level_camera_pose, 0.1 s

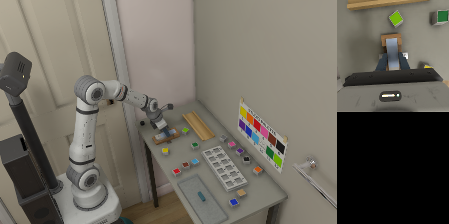R -94 1182 1300, 30 94 14, 41 0 -91, 32. Base. Camera 2022, -4 63 78, 100 7 0
R476795575530594514541500409032 B500500500

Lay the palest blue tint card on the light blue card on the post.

R477795575530594514541500409031
